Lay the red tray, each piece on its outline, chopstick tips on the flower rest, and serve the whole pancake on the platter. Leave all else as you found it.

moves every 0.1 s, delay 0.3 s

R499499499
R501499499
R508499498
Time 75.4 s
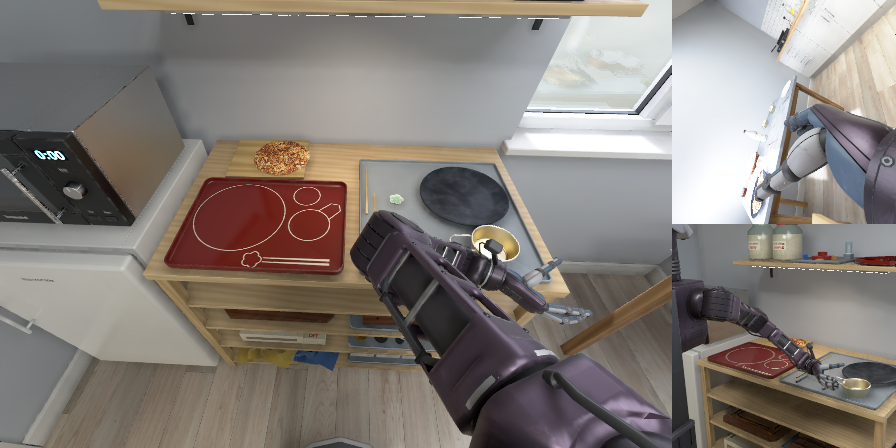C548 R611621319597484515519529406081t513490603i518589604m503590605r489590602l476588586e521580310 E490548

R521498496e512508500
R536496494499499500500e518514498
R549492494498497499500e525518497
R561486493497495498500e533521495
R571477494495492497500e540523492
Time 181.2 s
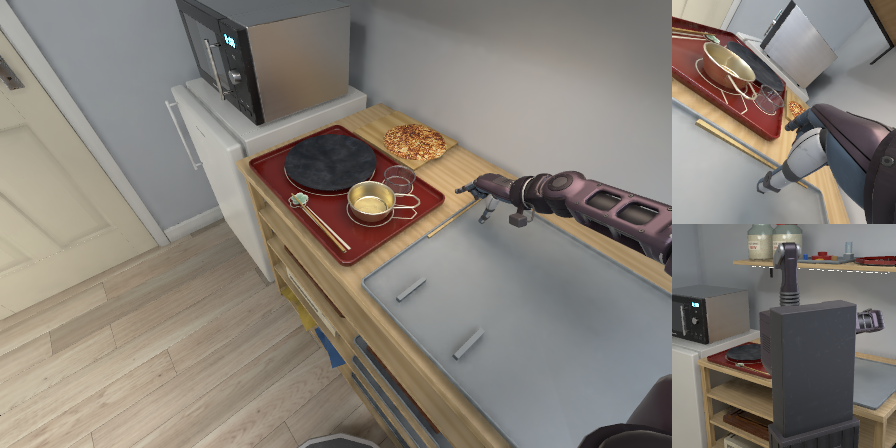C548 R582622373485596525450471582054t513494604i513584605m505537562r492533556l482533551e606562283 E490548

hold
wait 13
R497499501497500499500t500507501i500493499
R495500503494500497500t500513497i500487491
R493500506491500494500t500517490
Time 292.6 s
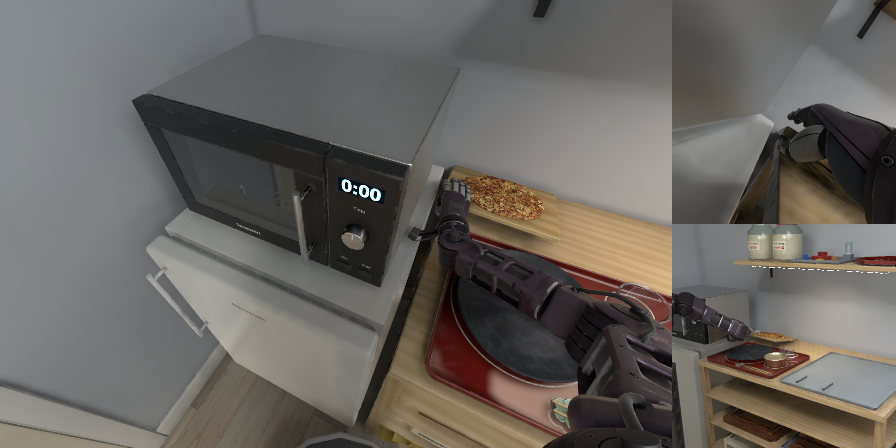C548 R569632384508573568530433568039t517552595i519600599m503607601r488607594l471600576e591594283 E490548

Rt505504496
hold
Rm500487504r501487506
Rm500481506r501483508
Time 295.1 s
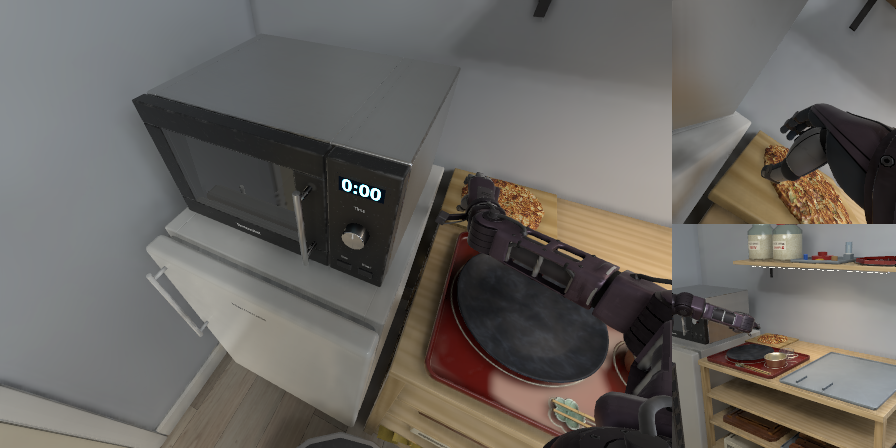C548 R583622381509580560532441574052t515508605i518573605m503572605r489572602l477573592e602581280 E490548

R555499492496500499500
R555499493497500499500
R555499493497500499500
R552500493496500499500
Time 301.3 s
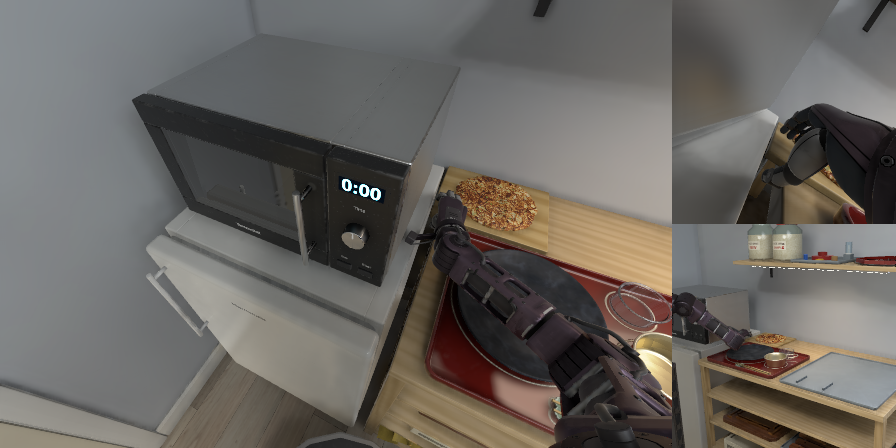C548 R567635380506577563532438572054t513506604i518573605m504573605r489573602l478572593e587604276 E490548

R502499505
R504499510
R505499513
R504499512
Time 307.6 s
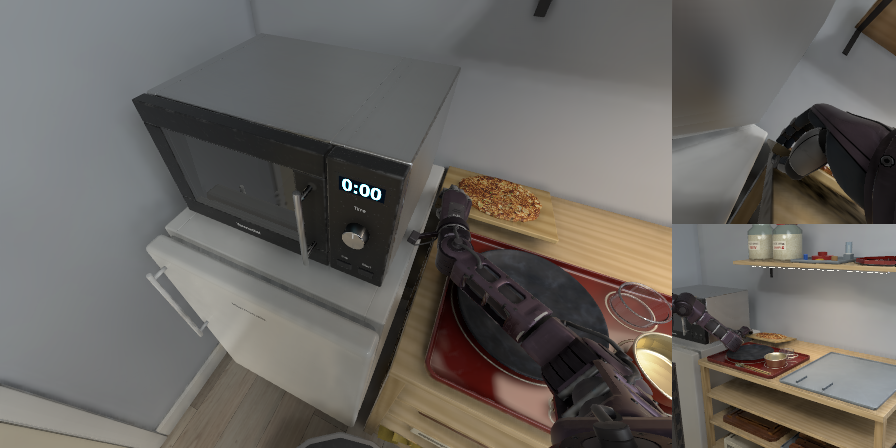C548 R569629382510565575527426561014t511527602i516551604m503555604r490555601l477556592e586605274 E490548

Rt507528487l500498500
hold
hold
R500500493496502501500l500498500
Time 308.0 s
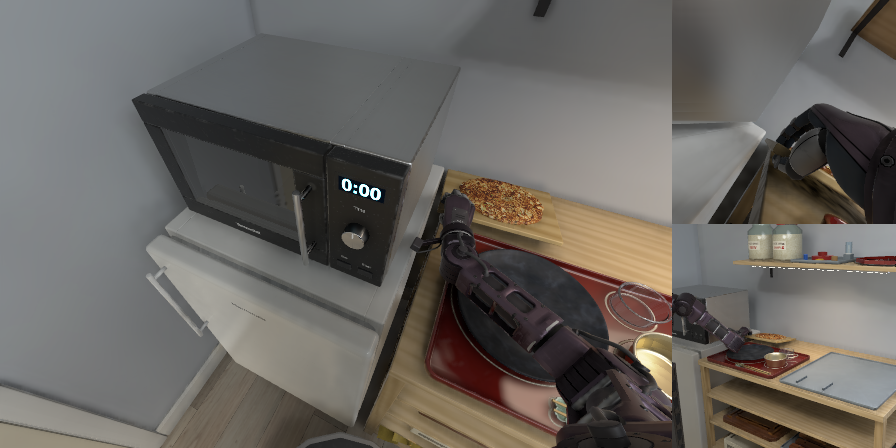C548 R569628378509565575526426562014t510527602i516551604m503555604r490555601l477555592e589605271 E490548

R500500486496503500500
R500499482496504500500
R500498482497505500500
R499499483497505499500t509528486l500501500
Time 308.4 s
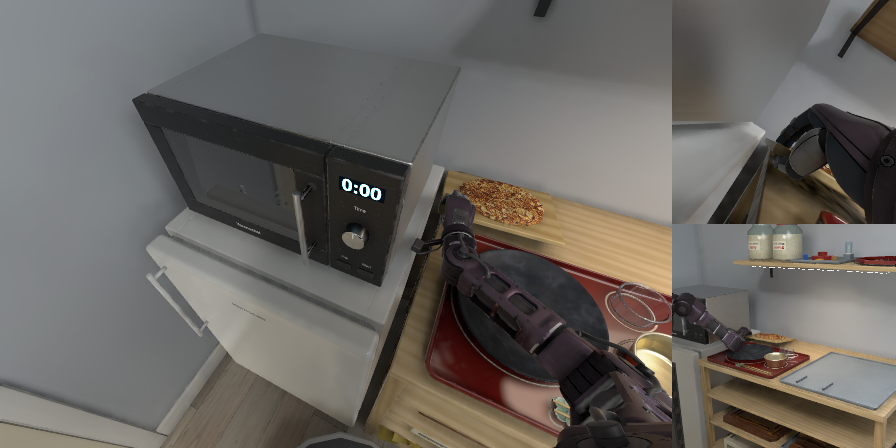C548 R569628377509566575526426562014t511527602i516551604m503555604r490555601l477553592e590604270 E490548

R499500483496505499500
R499499484496505499500e505496495
R498499483497505500500
R498499483497505500500
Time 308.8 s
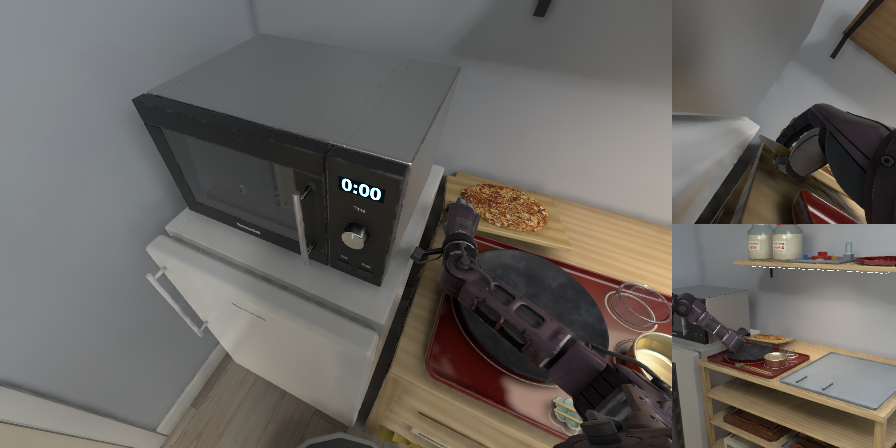C548 R569628369515566573527426561013t510527602i517551604m503555604r490554601l477552592e592605265 E490548

R498500483496505499500t510528487l500499500
R498499484496506499500
R497500484497506500500
R497499484497506500500
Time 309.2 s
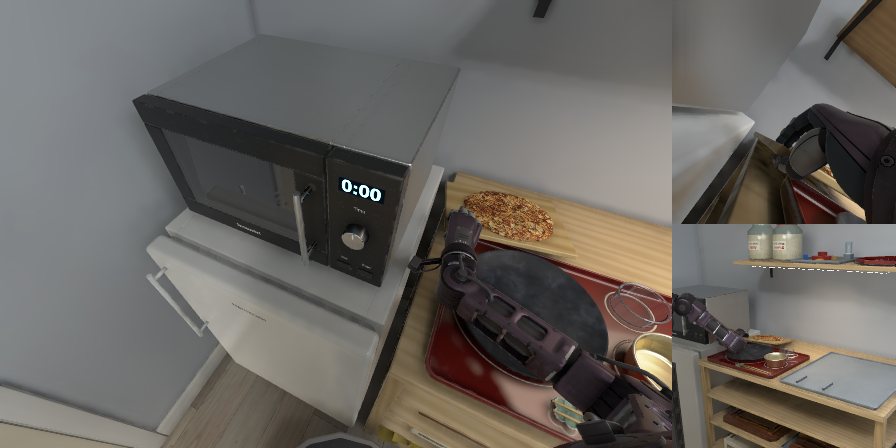C548 R569628362520567571529426561013t510527602i517551604m503555604r490554601l477553592e594605262 E490548

R498500486497505500500
R498499492497503500500
hold
hold
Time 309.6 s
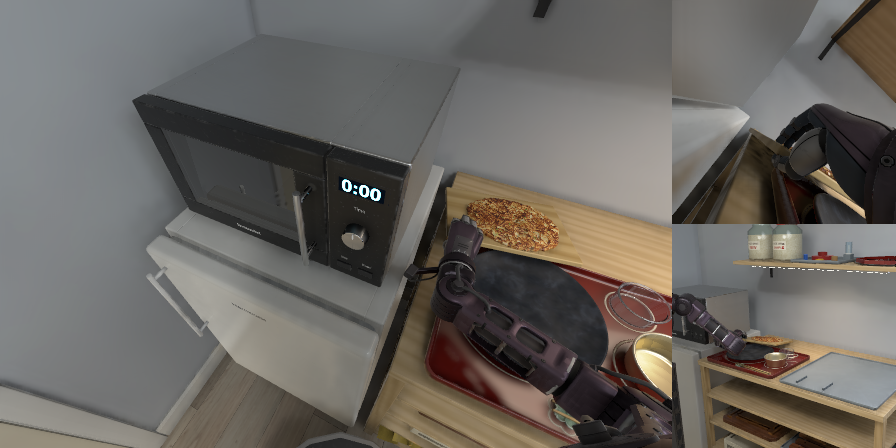C548 R569628356526567569531426560013t511527602i517551604m503555604r490554601l477552592e593606260 E490548

R499500499
hold
R499501499
R499503500t509528487i500476488r500495498l500501500
R499505501
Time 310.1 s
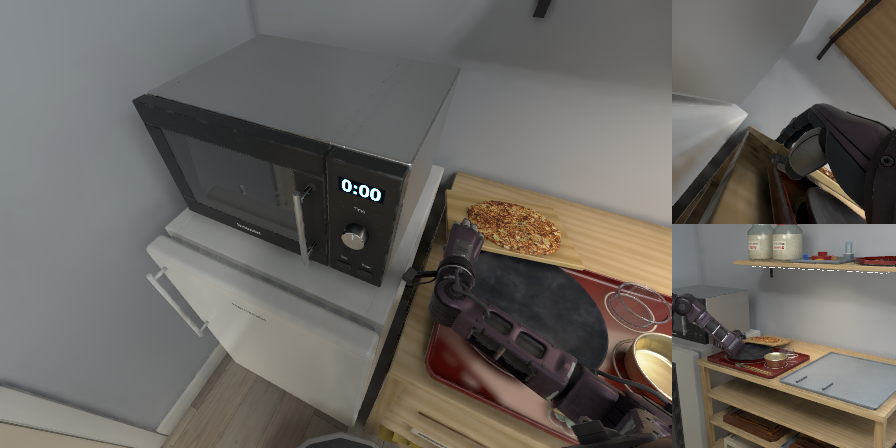C548 R569628354528568568531427560013t512527602i517551604m503555604r490553601l477552592e593606259 E490548

R499505501497502502500
R499505501
R500506502
R500505502497501502500
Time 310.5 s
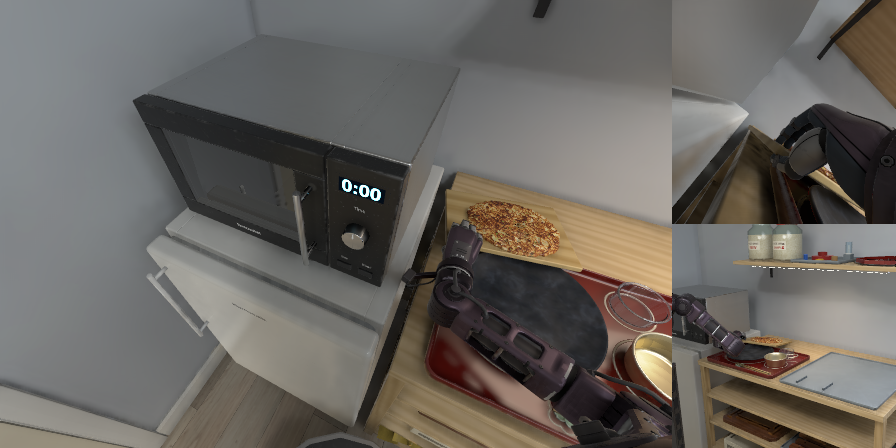C548 R568629355528568568531426560014t513526602i517551604m503555604r490553601l477552592e593607259 E490548

R500505501
hold
R500505501496501502500
hold
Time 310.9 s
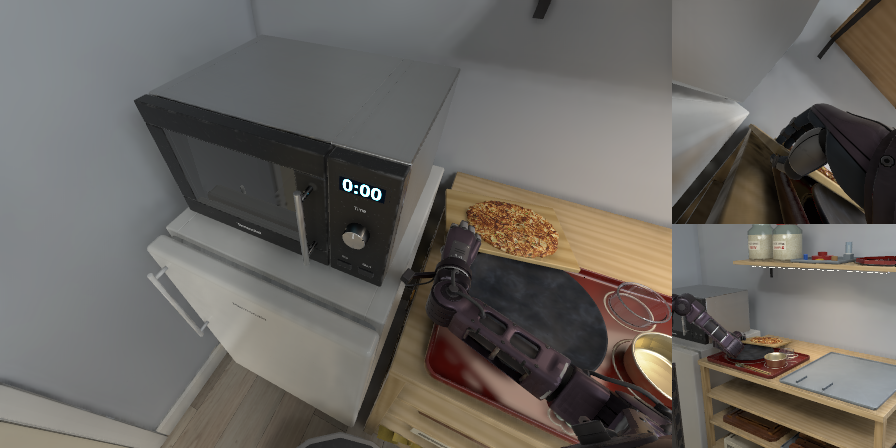C548 R568630356528568568532426560014t513526603i517552605m503555604r489553601l477552592e592607260 E490548

hold
Rt505522491i500481492m500495498r500497499l500499500
Rt502508498i500493498m500498500r500499500l500499500
Rt499499500i499501500m500501500r500501500l500501500
Rt498497500i495503500m500503500r500503500l500504500
Rt499495500i498504500m500505500r500505500l500507500
Rt499490501i499509500m500508501r500508501l501511500
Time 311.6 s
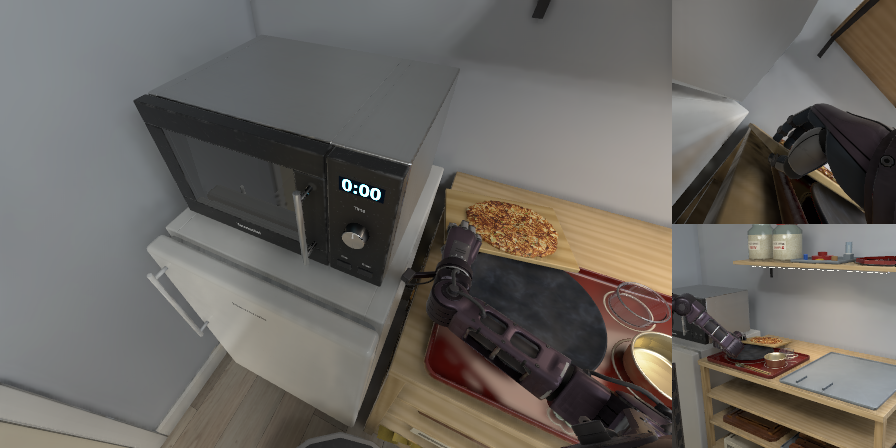C548 R569630356528568568532427560016t515526603i521552605m503556604r489554601l477552592e592607260 E490548

Rt499492501i499509499m500508501r500509501l500510500
Rt499494501i499508499m500507501r500508501
Ri500504500m500501501r500502500
Rt500499501i501500501m500498501r500499500
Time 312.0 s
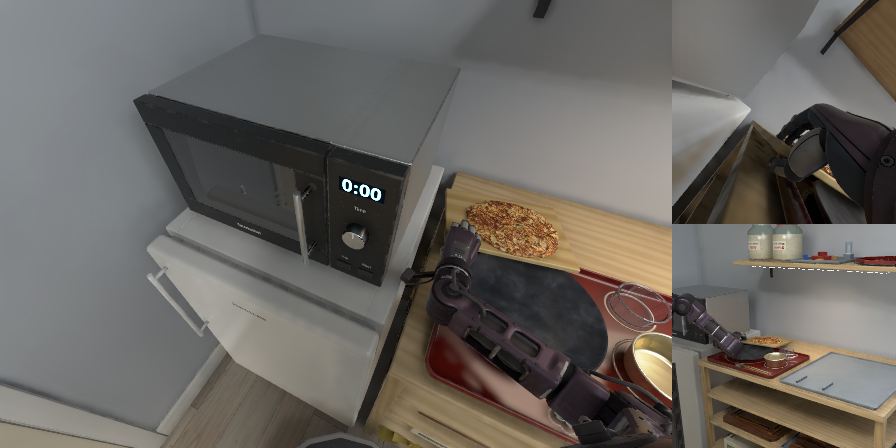C548 R568631355527570566533429562030t513519603i518561605m503563604r489561601l477561592e592607260 E490548

R499499499i501497501m500497500
R497499495
R494499490499500500500
R492499488e499505491
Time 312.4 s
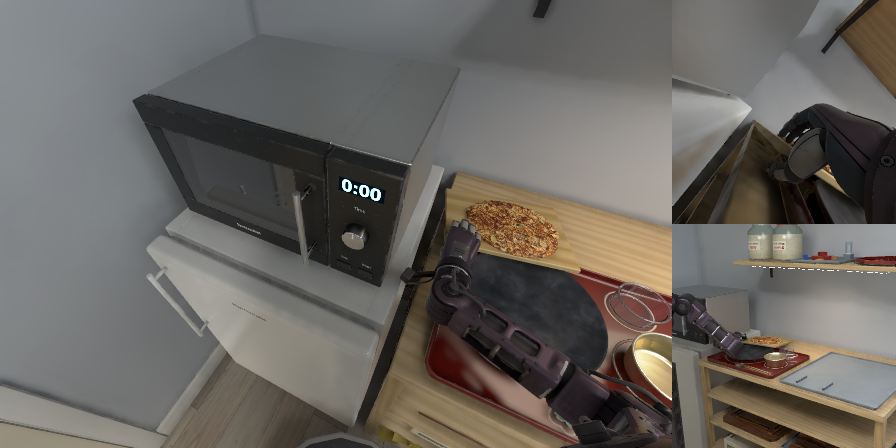C548 R568631355527570566533429562038t512515604i517566605m503565606r489565602l477565592e592607260 E490548

R493497488498500501500e498506489
R496489490496499502500m500499500e501502490
R498481492494498502500e505497492
R500477494494497502500e505496495
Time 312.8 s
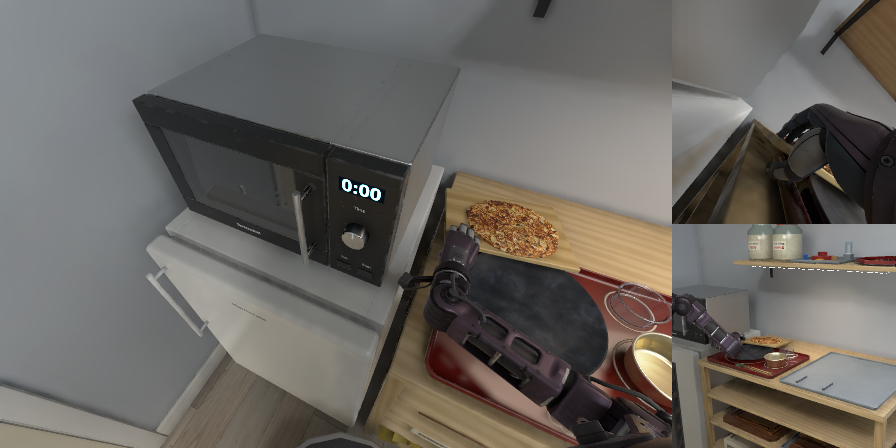C548 R566631352527571565534430563037t512515605i518564606m503565605r489564602l476565592e592608258 E490548

R500478496494497502500e504497497
R499486498
R499495499
hold
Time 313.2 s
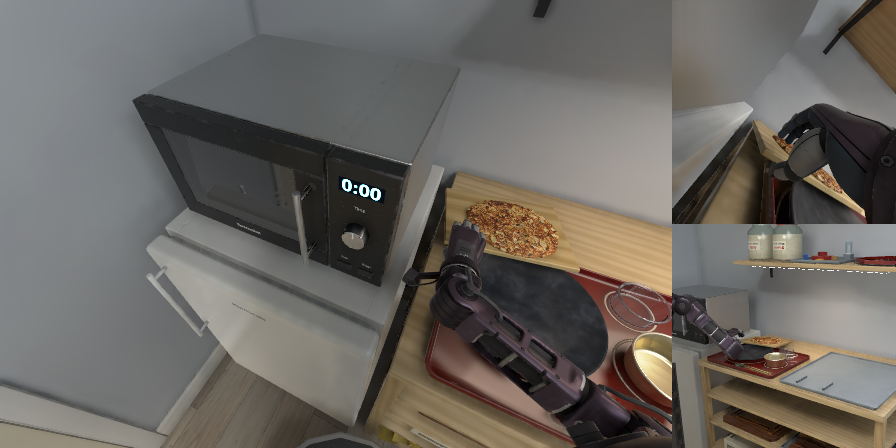C548 R566622348522578559534437570036t512515605i518564606m503564605r489564602l476565592e593608254 E490548

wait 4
R498499500
hold
R498499500
hold
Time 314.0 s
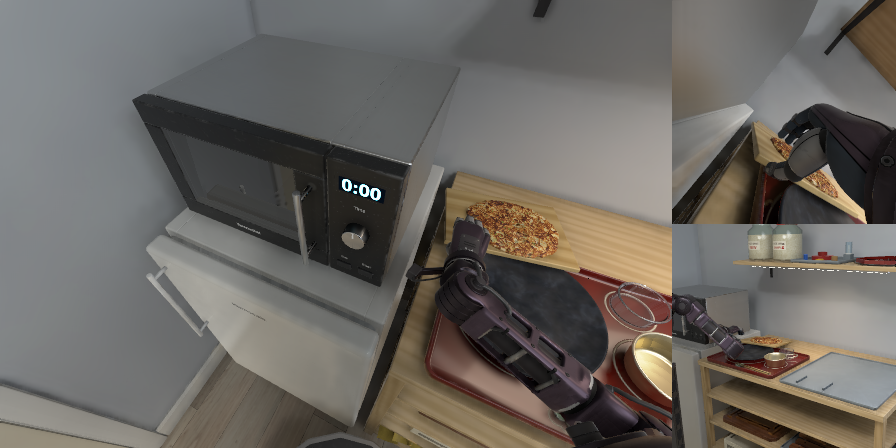C548 R566621348522578558533438571036t512515605i518564606m503564605r489564602l476565592e593608254 E490548

hold
R506491501497499501500
R513483503494498501500
R524485511494497501500
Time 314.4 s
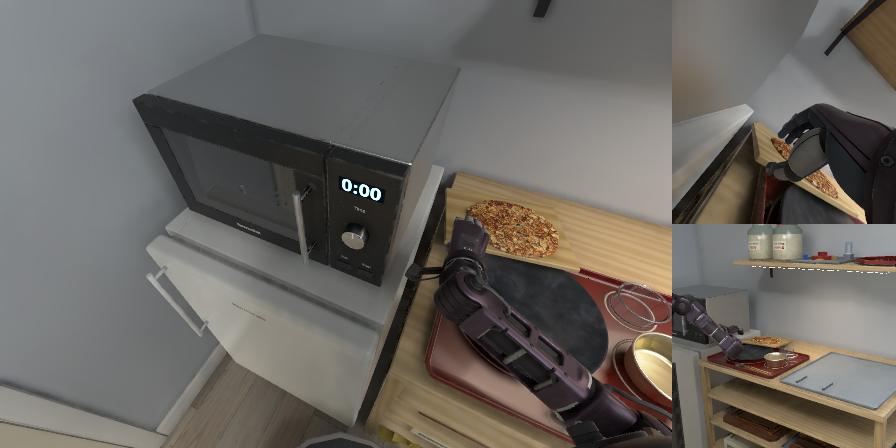C548 R565621348522578558534438571036t512515605i518564606m503564605r489564602l476565592e593608254 E490548

R532493520495498500500
R538497526496499500500
R539499528497499500500e515477509
R540499527497499500500e513477510
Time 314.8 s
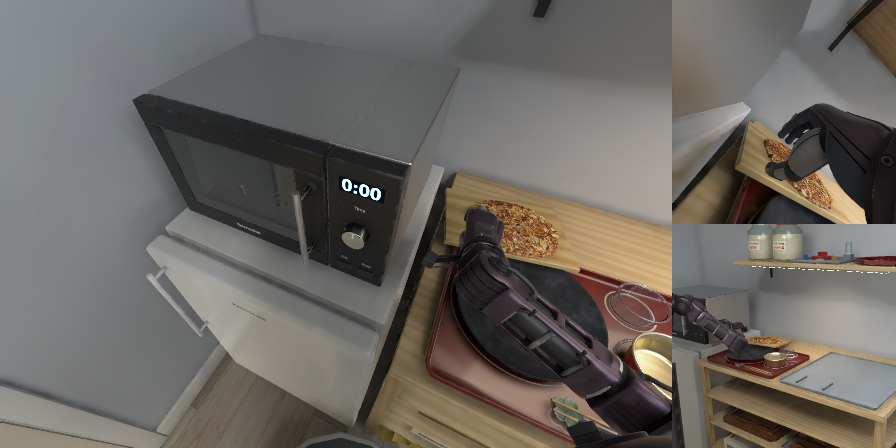C548 R573616351519583553532444576036t512515605i518564606m503564605r489564602l476565592e598602256 E490548

R540499527497499500500e509480512
R540500527497499500500e506484513
R538501526497499500500e503486515
R533502522498499500500
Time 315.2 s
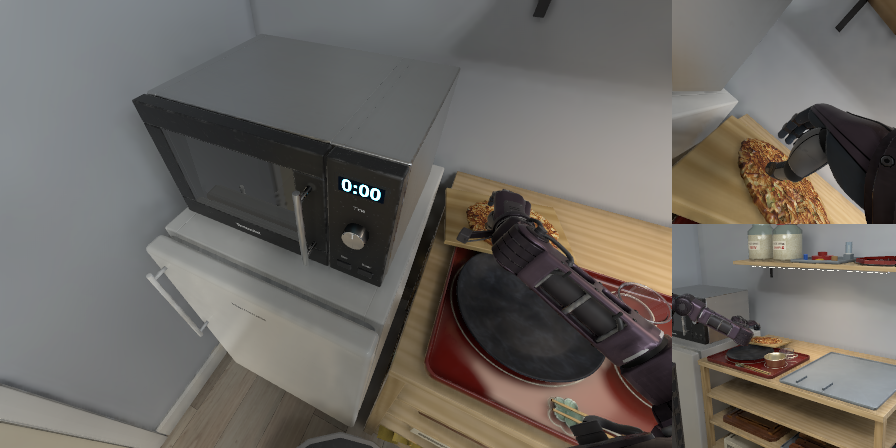C548 R589616362518585549531448579036t512515605i518564606m503564605r489564602l476565592e604592260 E490548

R525506517
R515513510499500500500
R508518505
R504519502
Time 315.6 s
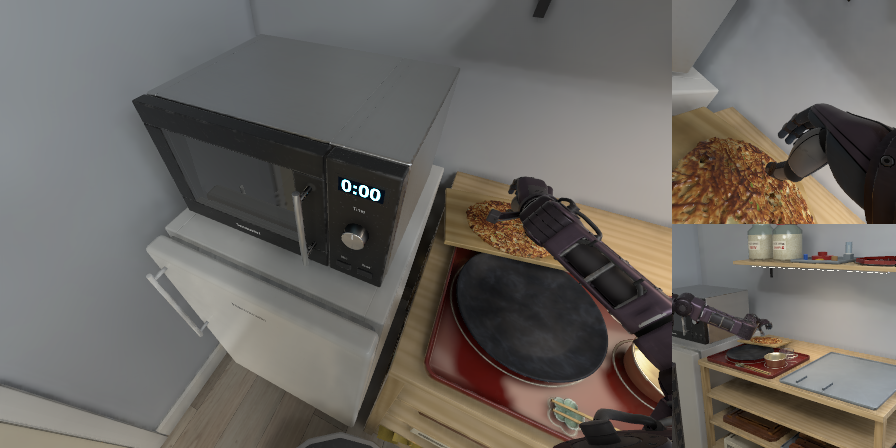C548 R605618373517587546530451582036t512515605i518564606m503564605r489564602l476565592e605587267 E490548

R502518500
R500510495
R498502490
R497499487500499500500t500497500
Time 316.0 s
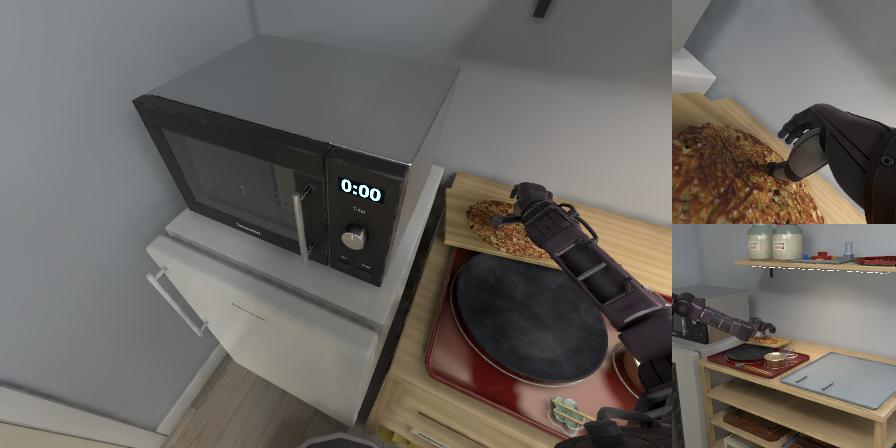C548 R608625374516588546530452582035t513516605i518564606m503564605r489564602l476565592e603590269 E490548

R497499486
R497498485t499494500
R497497485t499492501
R496498486
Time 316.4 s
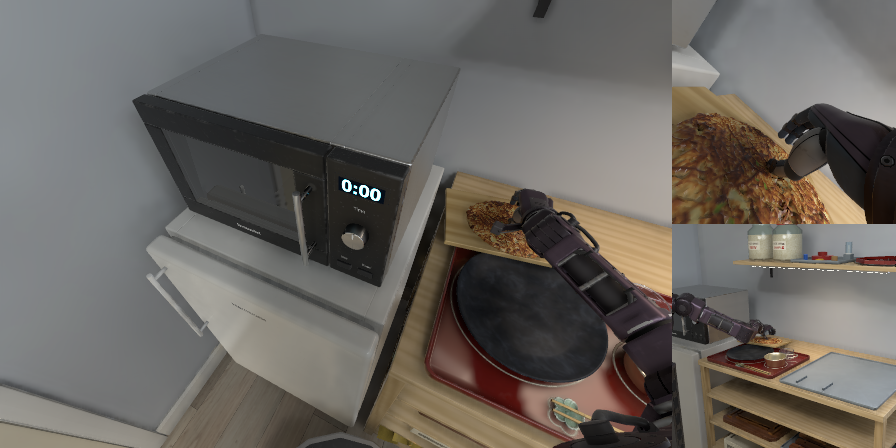C548 R608626371516587546530451582032t513519604i518564606m503564605r489564602l476565592e604590266 E490548

R496498486500499500500t499491501
R497498486e508492489
R497498487t499490501
R498499491
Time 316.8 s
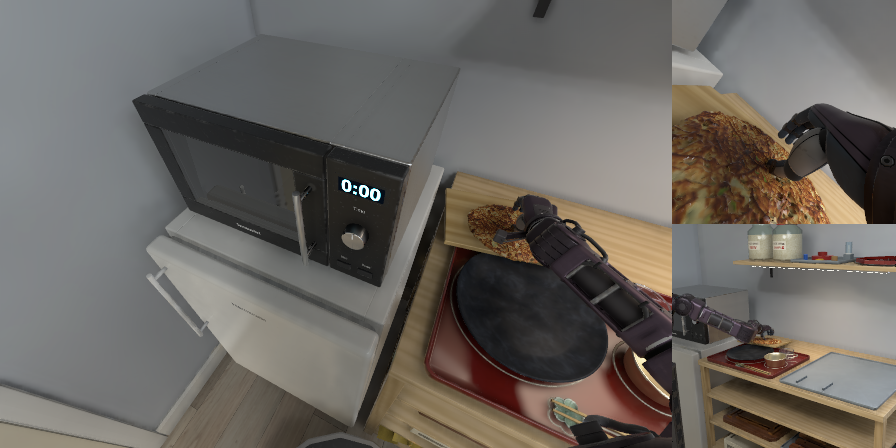C548 R607625365516587546530451582032t513519604i518564605m503564605r489564602l476565592e607589261 E490548

Rt498489500
hold
Rt498490500
hold
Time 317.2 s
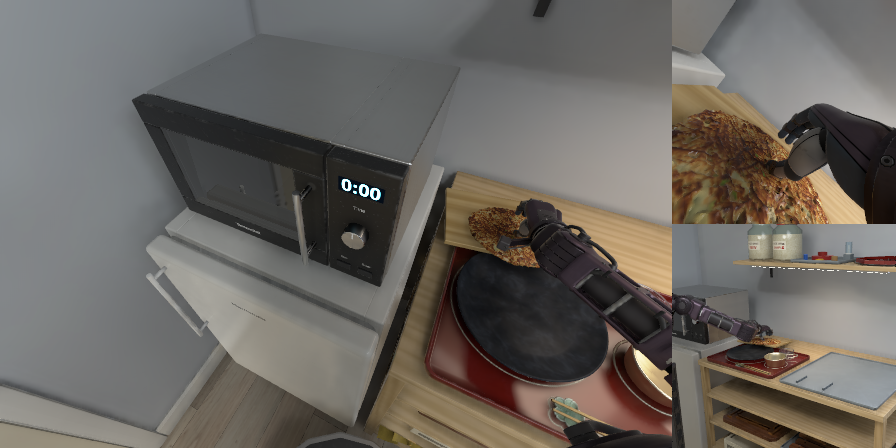C548 R606624361516587546529451582035t513516604i518564606m503564605r489564602l476565592e609586257 E490548

R498500496t499490500
R498498492
R497497488
R497497485
R496498485
R496498486t499493501
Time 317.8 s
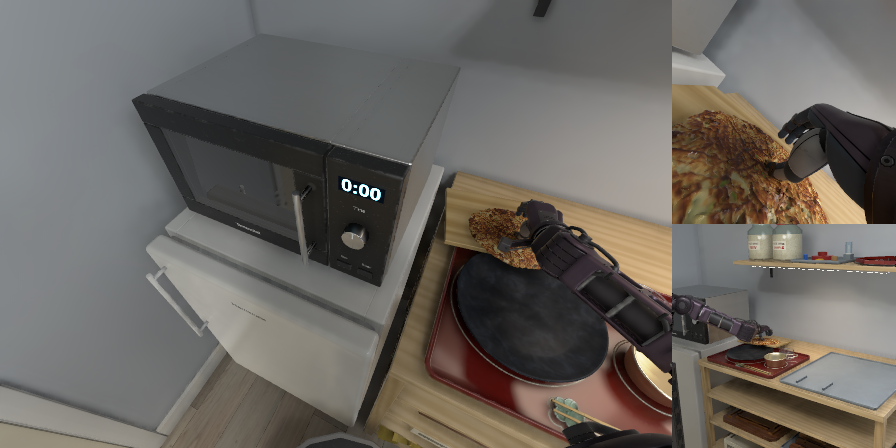C548 R606624360516587546529451582036t513515604i518564606m503564605r489564602l476565592e610585255 E490548

R497498489t499494501
hold
Rt499495500
Rt499495500
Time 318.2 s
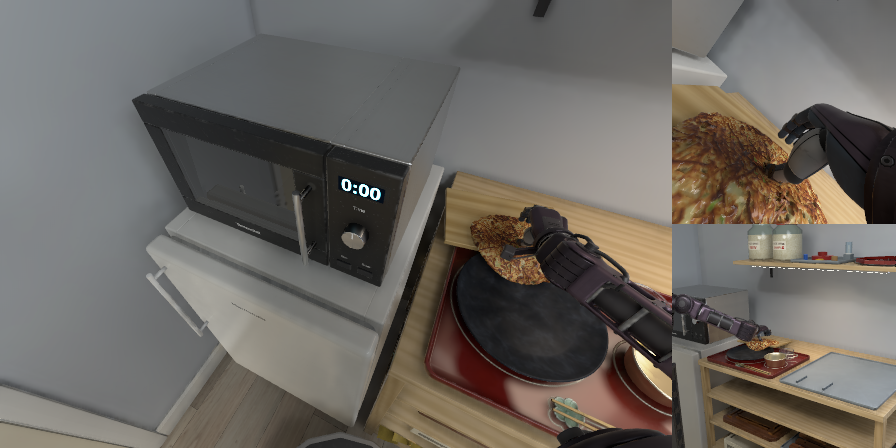C548 R605622354516587546529451582039t512512604i518564605m503564605r489564602l476565592e611584251 E490548

Rt499496500
R499500498
R498499494t499496500
R496497489t499496500e503494492
R495494486t499497500
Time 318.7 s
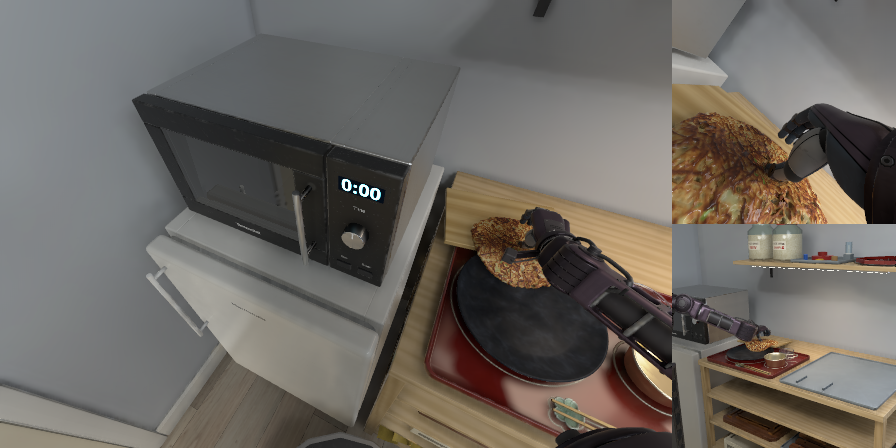C548 R605622353516587546529451582038t512513605i518564605m503564605r489564602l476565592e612583250 E490548

R496489486
R496484486
R496481486499500500500t500501500
R496481487499501500500t501503500
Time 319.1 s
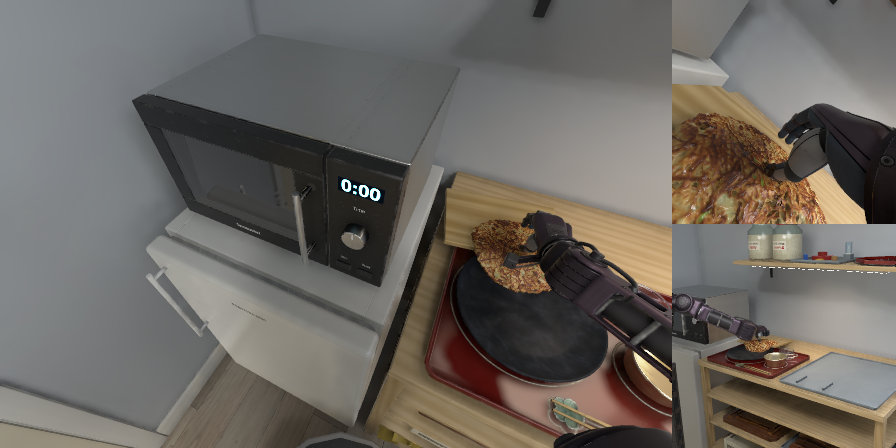C548 R604621349516587546529452583038t512513605i518564605m503564605r489564602l476565592e612582247 E490548

R496483489498502500500t501504500
R497490493
hold
hold
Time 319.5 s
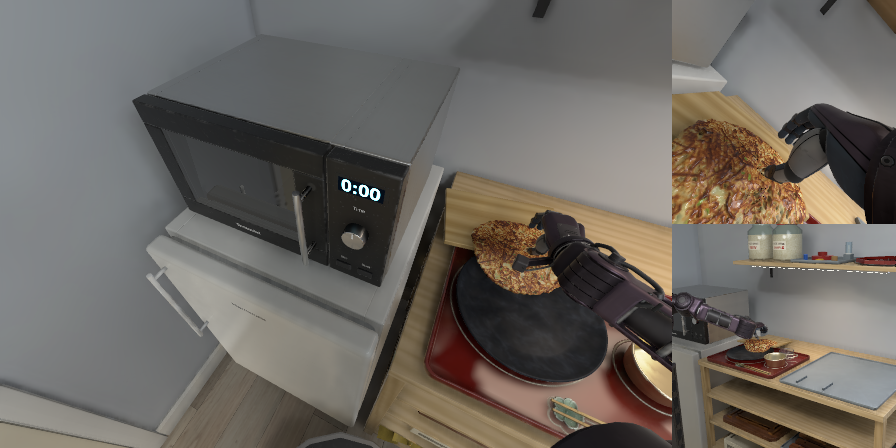C548 R602614343516588545529452583039t512512605i518564606m503564605r489564602l476565592e614578242 E490548

hold
hold
R501500510499500500500t500495500i500506500m500505500r500505500l500506500
R503501520498500501500t500483500i500517500m500517500r500516500l500517497e505484523
R505502526497500501500t500475498i500524499m500524500r500522501l500522494
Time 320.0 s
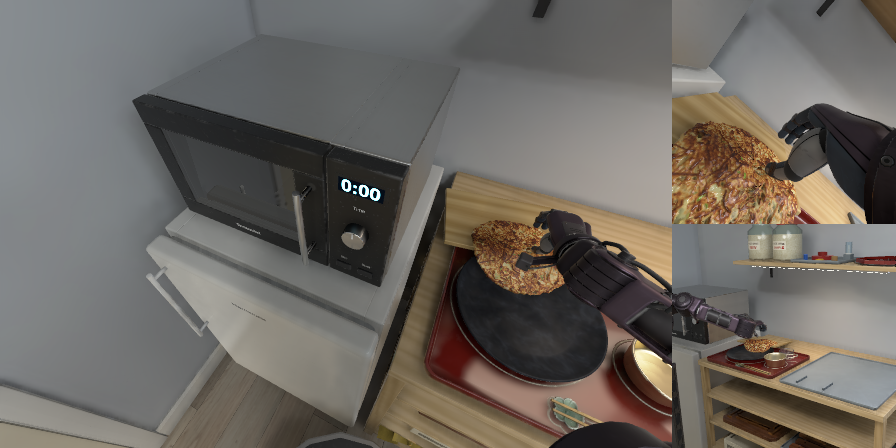C548 R602612342516588544531453583036t512515605i518564606m503564605r489564602l476565592e615577241 E490548

R504502526497500501500m500521500r500518500
R504501526497500501500i500510498
R505500525497500501500r500505499e498488526
R507500524497500501500
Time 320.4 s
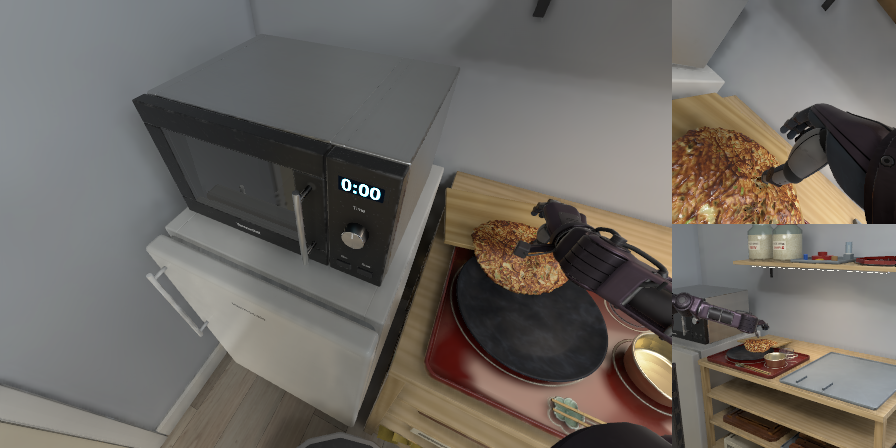C548 R603612348515590542531456584065t512501605i518579606m503578606r489578603l476580590e616571249 E490548

R506501525497500501500i500501500
R504501526497500501500
R503501526497500501500
R503501525497500501500
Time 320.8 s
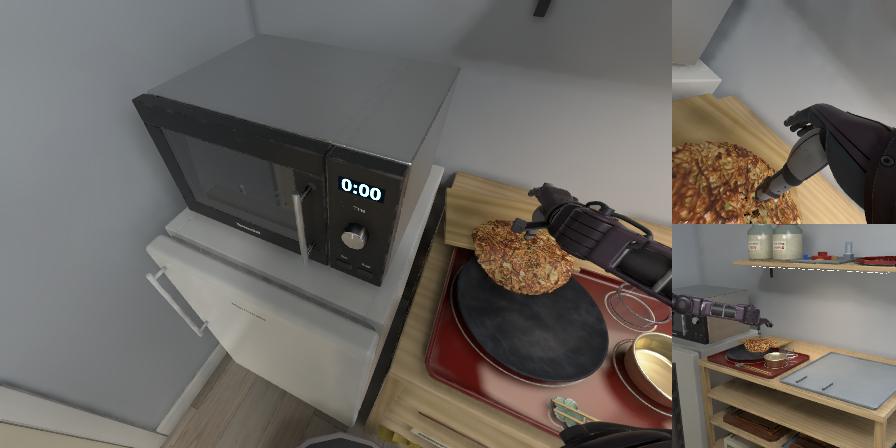C548 R606613358514592537532460586081t512490603i518589604m503590605r489589602l477587586e615567259 E490548

R504500525497500501500
R504500525497500501500
R504501525498500501500
R504501524498500501500
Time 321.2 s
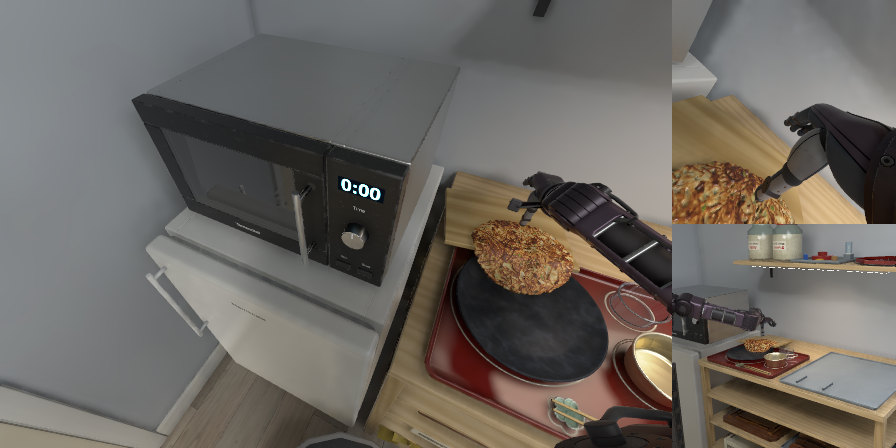C548 R608614369512594533533465588081t512489603i518589604m503590605r489589602l477587586e610576268 E490548

R504500520498500501500
R502499512
hold
R499499499500500499500
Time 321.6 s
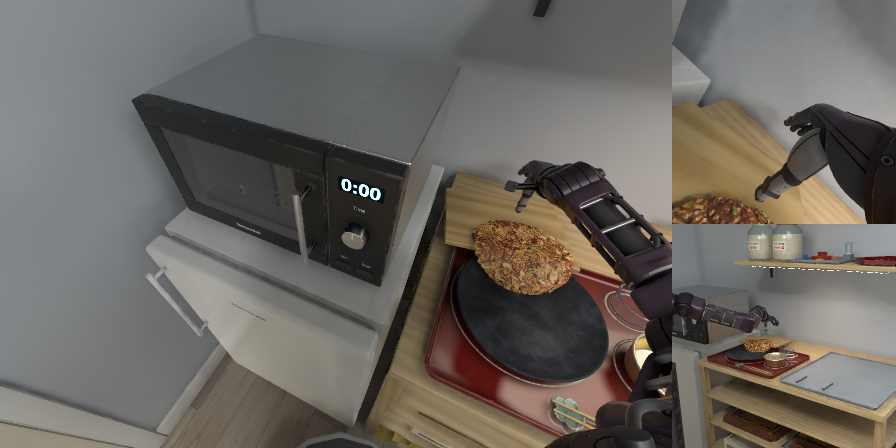C548 R610615379510595529533470589081t512489603i518589604m503590605r489589602l477587586e603580278 E490548

hold
hold
hold
hold
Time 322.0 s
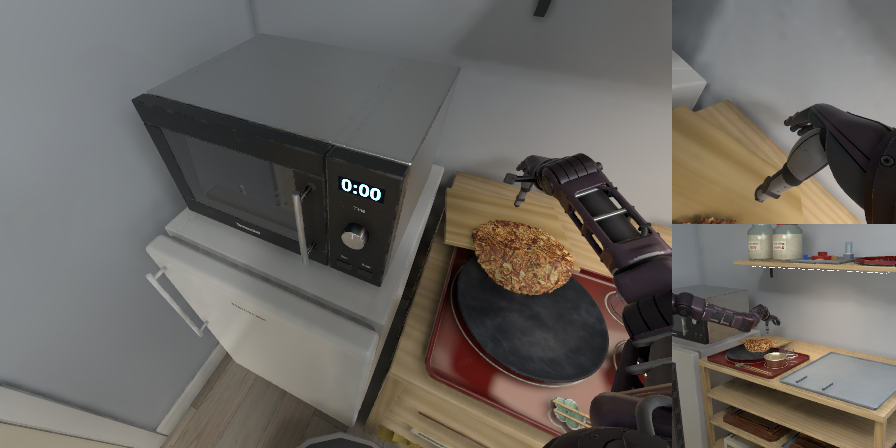C548 R611615382510596527533471590081t512489603i518589604m503590605r489589602l477587586e601581282 E490548

R500498499
hold
hold
R499499499
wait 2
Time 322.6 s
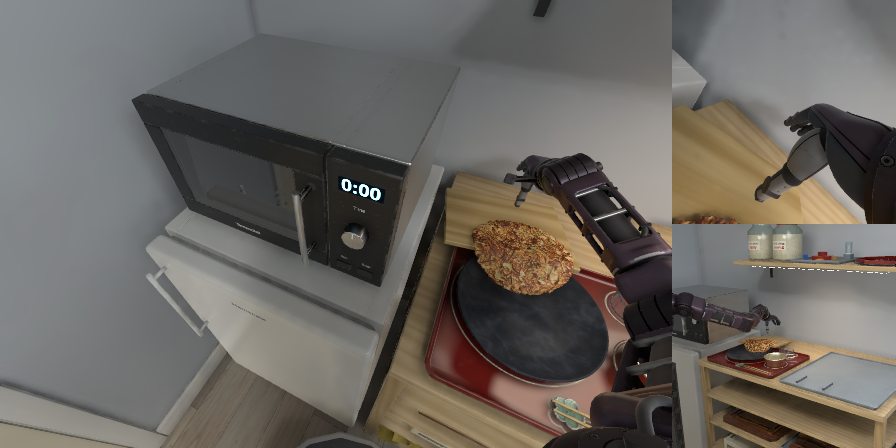C548 R611615382510596527533471590081t512489603i518589604m503590605r489589602l477587586e601581282 E490548

R499507498499500501500
R500515498498500501500
R500520498498500501500
R500519498498500501500
R500518498498500501500
R500516497498500500500
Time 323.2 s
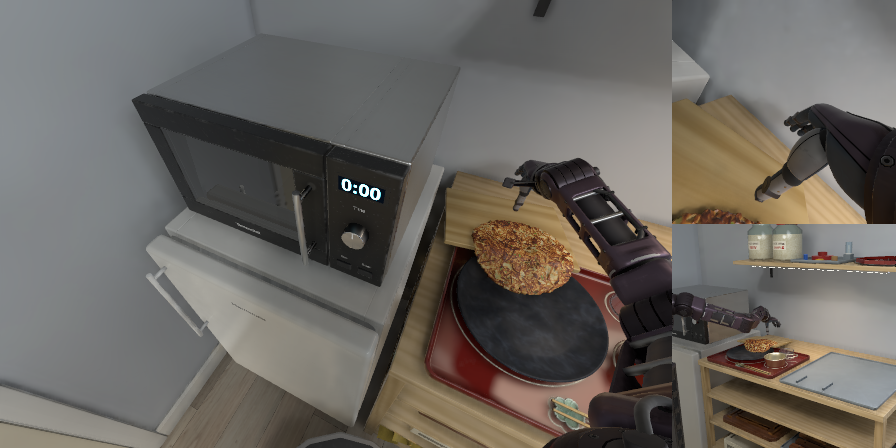C548 R611619382509596526533473590081t512489603i518589604m503590605r489589602l477587586e600581282 E490548

R498509492
R496501485
R496496482500499500500
R495496481
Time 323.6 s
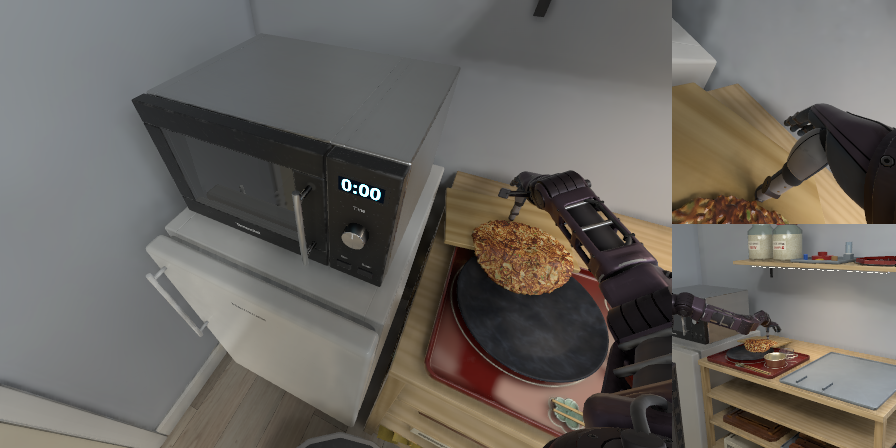C548 R612626381508597523533476591081t512489603i518589604m503590605r489589602l477587586e599584282 E490548

R495497482
R495497482
R495496482
R495496482e512487486
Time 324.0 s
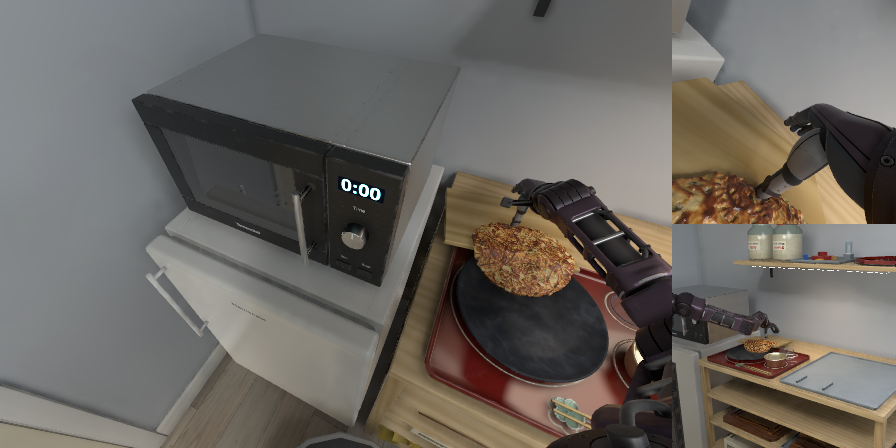C548 R610626374508597523533476591081t513491603i518589604m503590605r489589602l477587586e603583276 E490548

R495497483500499500500t500498499
R496497484
R497498490
hold
